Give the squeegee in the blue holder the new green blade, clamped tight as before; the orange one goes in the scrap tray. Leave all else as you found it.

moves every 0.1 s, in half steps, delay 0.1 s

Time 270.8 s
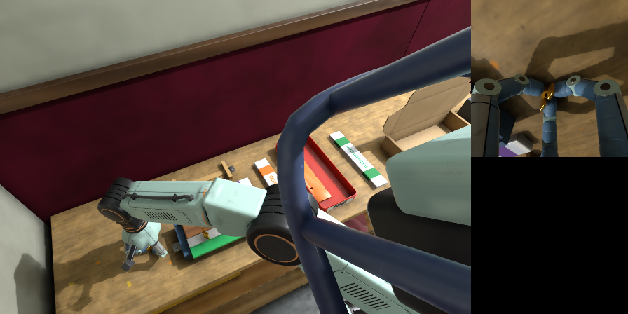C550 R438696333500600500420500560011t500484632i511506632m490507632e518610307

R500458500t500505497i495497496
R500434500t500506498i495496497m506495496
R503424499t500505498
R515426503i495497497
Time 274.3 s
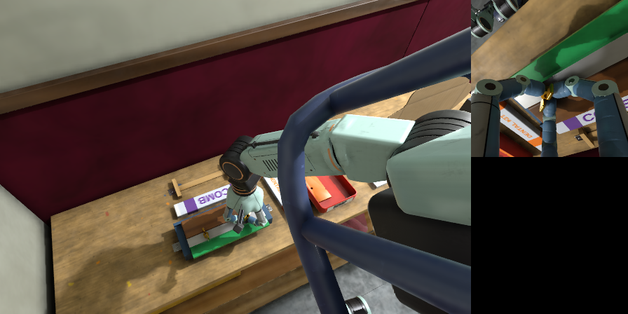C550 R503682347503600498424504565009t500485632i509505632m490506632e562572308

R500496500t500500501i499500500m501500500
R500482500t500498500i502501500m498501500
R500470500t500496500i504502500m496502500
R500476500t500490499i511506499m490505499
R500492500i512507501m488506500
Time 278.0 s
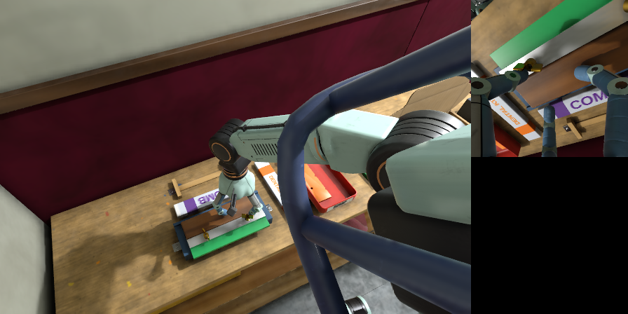C550 R499678354505600496420506560069t500461646i538522647m462522647e558575311

R459500482t500496501
R454500503
R461500522
R479500534
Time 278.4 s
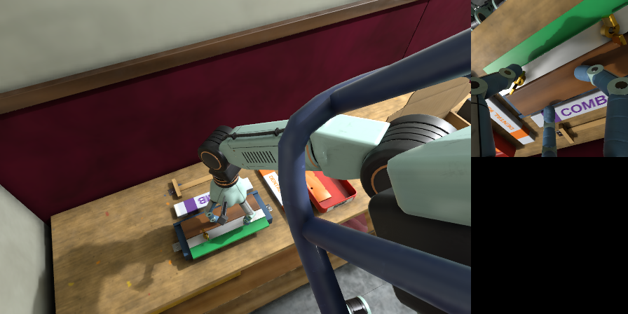C550 R493678350505600496420507560075t500452647i538522647m462522647e555577311

R500500539t500505499
R523500530
R539500517t500505499
R544500496
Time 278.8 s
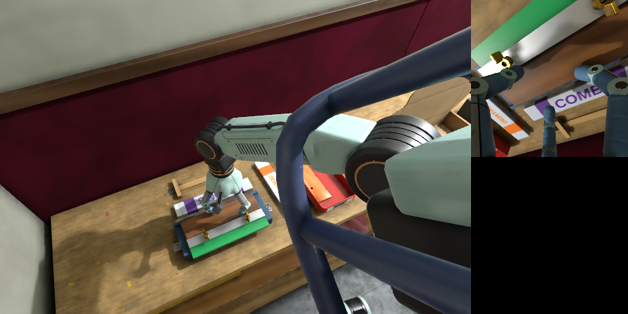C550 R492678357505600495421507560072t500456646i538522647m462522647e553579314

R537500477
R518500466t500497501
R497500462t500495501
R475502469t500494501
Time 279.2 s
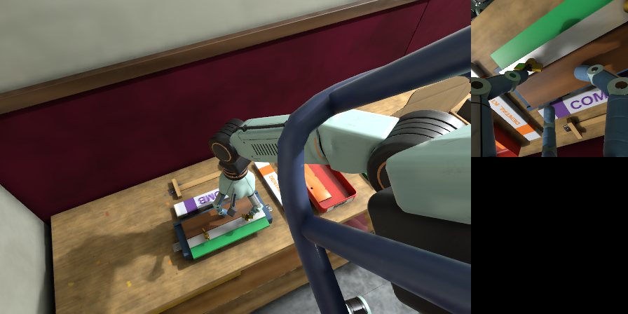C550 R499678354505600496420506560069t500461646i538522647m462522647e558575311

R458500481t500495501
R454500503
R461500522
R481500535t500504500
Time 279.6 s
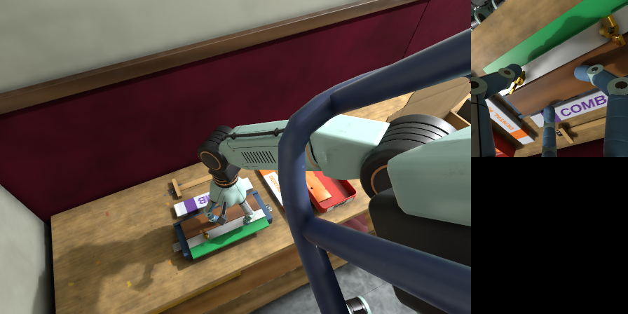C550 R492678350505600496420507560075t500451647i538522647m462522647e555577311

R502500540t500505499
R525500531t500506499
R540500515
R543500493t500502500
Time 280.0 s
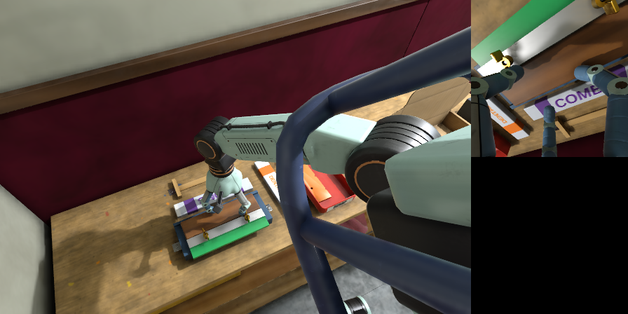C550 R493678358505600495421507560071t500457646i538522647m462522647e555578314

R536500476t500499500
R516500465
R497500462t500495501
R475502469t500494501
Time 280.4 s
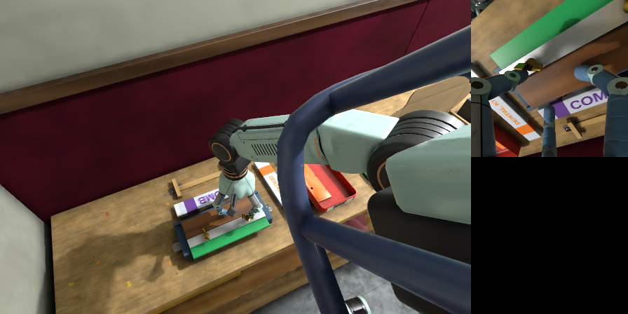C550 R499678354505600496420506560069t500461646i538522647m462522647e558575311

R459500482t500495501
R456500504t500498500
R465502520
R480500518t500504500
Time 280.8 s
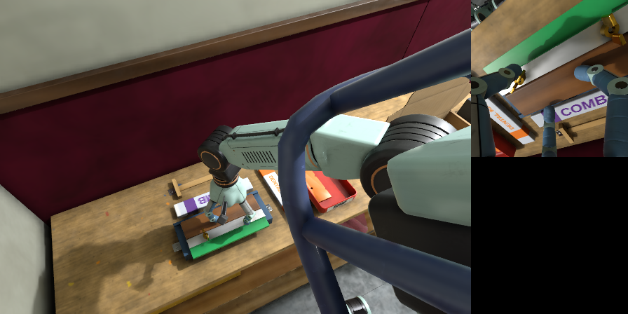C550 R492678351505600496420507560076t500451647i538522647m462522647e553578312

R492500509t500506500
Rt500508499
Rt500510499
Rt500511499
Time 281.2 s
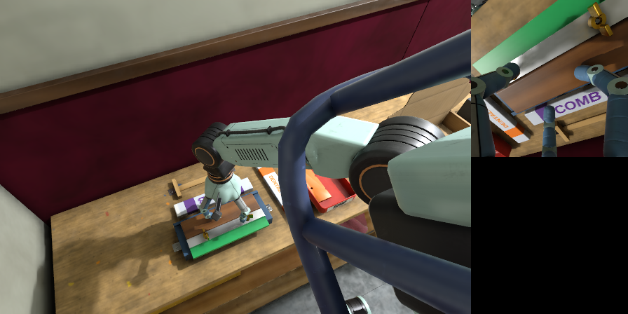C550 R490678352505600495420507560077t500449647i538522647m462522647e553578312

R498494499t500511499
R502482489t500511499
R504468483502502504500t500510499
R503456488504510508500
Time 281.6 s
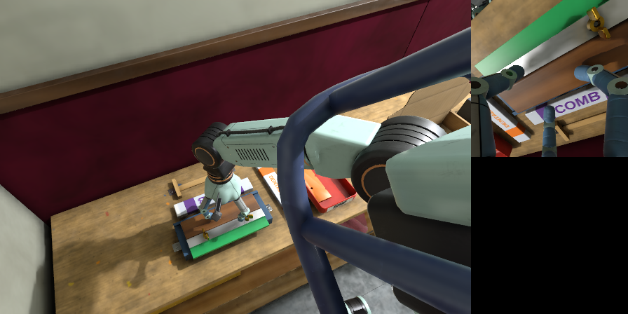C550 R490677351505600496421507560071t500458646i538522647m462522647e554577311

R507452490507518515500t500497500
R512456486509522518500t500494501
R516460480508522520500
R516462477510522521500
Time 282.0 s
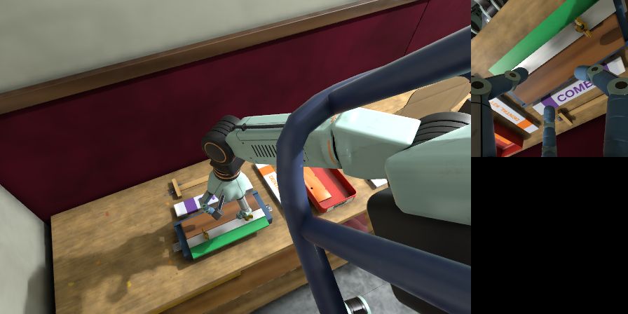C550 R492667349495600501428496569070t500459646i538522647m462522647e563570305

R517466475510522521500
R520466475510524521500t500499500
R520464475508524520500
R518464474508524520500
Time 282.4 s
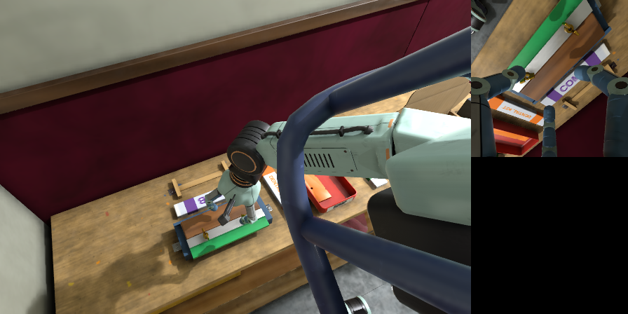C550 R495659344480597511444479580072t500457647i538522647m462522647e577563296

R518466474509524518500
R520468475509522518500
R515472479508516517500
R508486488503508509500
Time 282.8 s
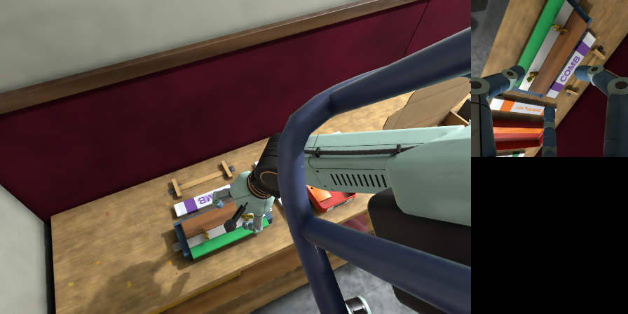C550 R499651338468592523463466586072t500456647i538522647m462522647e590560287

hold
hold
hold
hold
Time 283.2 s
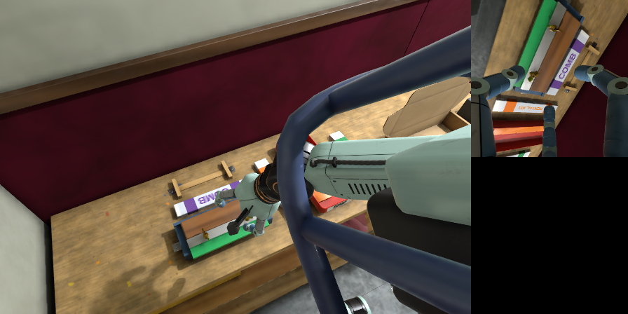C550 R500649337465590525467463587072t500456647i538522647m462522647e594560285

hold
hold
hold
hold
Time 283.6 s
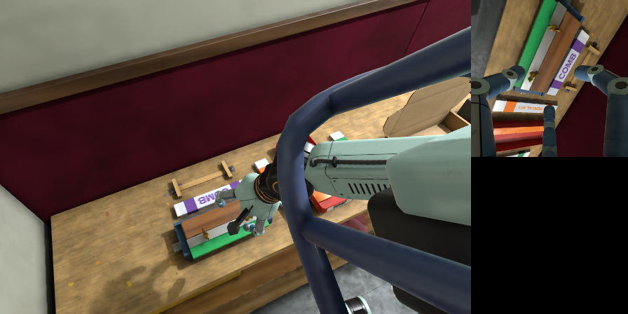C550 R500649337466590525467463587072t500456647i538522647m462522647e594560285

hold
hold
hold
hold
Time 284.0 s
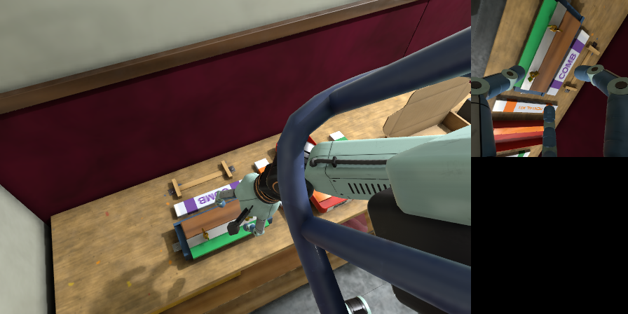C550 R500649337466590525467463587072t500456647i538522647m462522647e594560285

done
